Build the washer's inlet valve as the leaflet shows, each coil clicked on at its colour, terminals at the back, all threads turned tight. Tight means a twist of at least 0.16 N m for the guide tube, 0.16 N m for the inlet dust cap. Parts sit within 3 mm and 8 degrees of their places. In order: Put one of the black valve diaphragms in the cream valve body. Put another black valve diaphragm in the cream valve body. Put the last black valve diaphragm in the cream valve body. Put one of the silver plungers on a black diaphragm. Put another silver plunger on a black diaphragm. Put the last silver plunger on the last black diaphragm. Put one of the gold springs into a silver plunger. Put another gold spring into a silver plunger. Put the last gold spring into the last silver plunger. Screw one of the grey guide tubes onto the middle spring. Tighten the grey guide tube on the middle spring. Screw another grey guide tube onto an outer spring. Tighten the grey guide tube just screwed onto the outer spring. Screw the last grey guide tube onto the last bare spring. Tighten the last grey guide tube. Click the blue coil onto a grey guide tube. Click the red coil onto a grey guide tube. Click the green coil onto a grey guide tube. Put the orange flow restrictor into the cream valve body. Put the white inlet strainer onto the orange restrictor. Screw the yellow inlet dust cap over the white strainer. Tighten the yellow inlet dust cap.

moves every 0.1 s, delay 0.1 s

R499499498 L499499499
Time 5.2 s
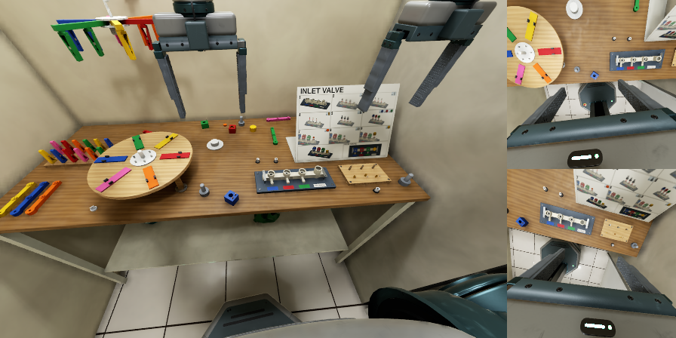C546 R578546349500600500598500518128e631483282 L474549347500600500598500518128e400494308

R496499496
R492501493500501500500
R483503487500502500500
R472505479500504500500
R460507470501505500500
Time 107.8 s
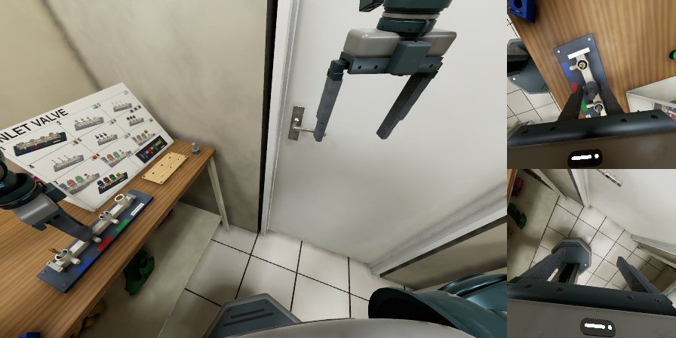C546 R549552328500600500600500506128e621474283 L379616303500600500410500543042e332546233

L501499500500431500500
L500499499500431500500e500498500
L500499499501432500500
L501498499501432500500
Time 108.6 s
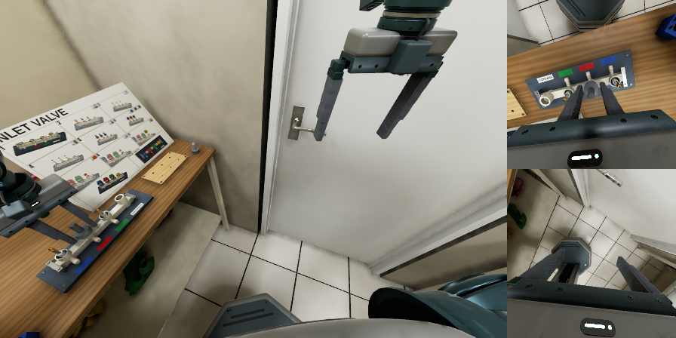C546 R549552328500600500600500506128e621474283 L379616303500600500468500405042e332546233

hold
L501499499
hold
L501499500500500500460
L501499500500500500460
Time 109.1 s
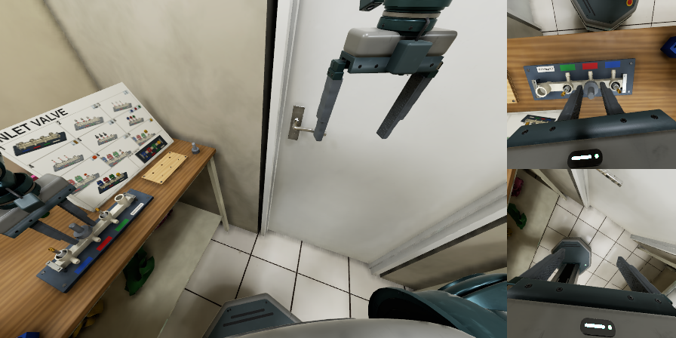C546 R549552328500600500600500506128e621474283 L379616303500600500474500404042e332546233

L501499499500500500467
hold
L501499499500504500500
L501499499500523500500e501495502
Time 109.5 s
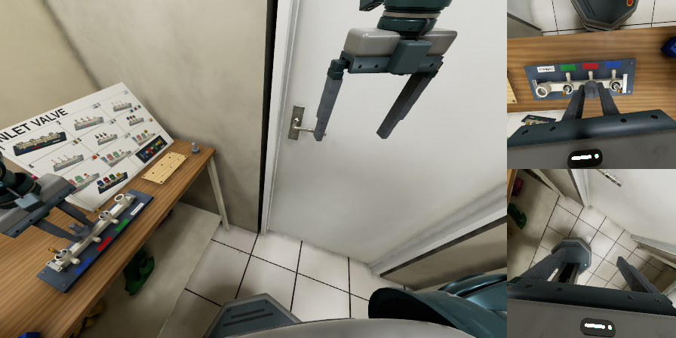C546 R549552328500600500600500506128e621474283 L379616303500600500474500404032e332546233

L501499499500544500500
L501499499500560500500
L501499499500566501500
L501499499500568501500
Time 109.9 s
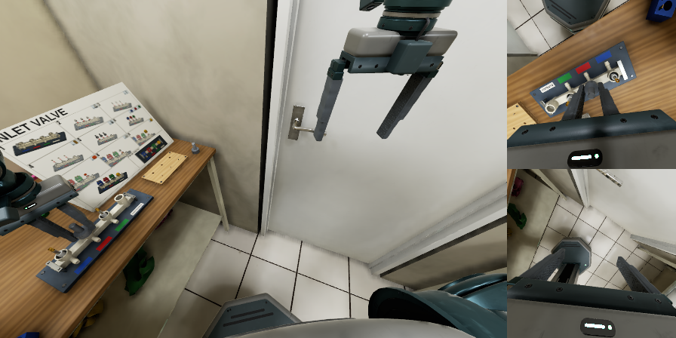C546 R549552328500600500600500506128e621474283 L379616303500600500422500437032e332545233

L500499498500568500500
L500499498500568500500e501498501
L500499498500568501500
L500499498500569501500
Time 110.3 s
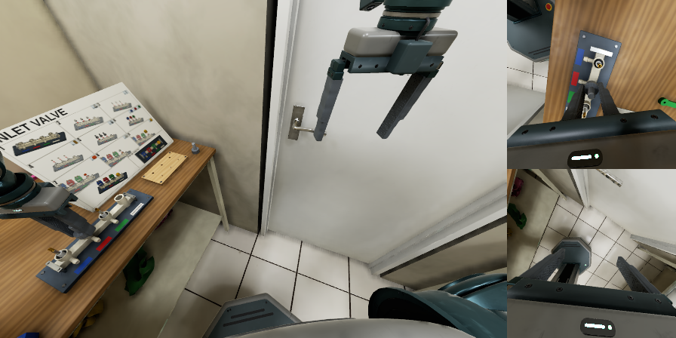C546 R549552328500600500600500506128e621474283 L379616303500600501401500513032e332545232

L500499499500569501500
L500499499500568501500
L500499499500568501500
L500499499500568501500e500499502
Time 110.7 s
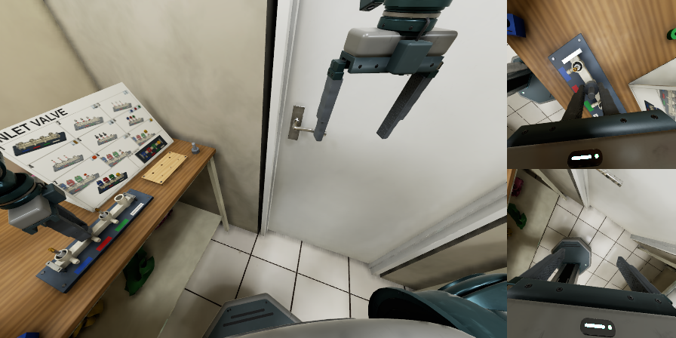C546 R549552328500600500600500506128e621474283 L379616303501600500443500582032e332546233

L499499499500568501500
L499499499500568501500
L499499499500568501500
L499499499500569501500e500498501
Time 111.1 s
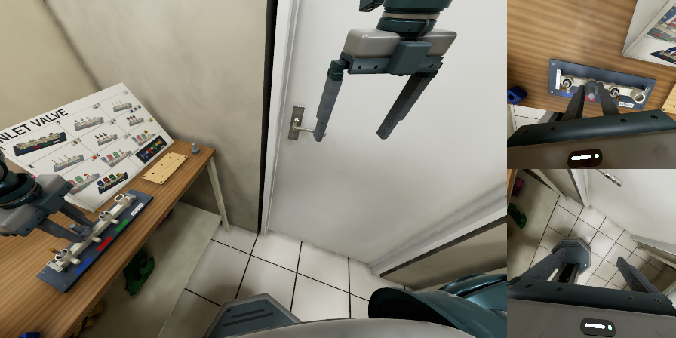C546 R549552328500600500600500506128e621474283 L379616303500600500520500598032e332546233

L499499499501569501500
L499499499501568501500
L500499500501568501500
L500499500500568500500e500499502
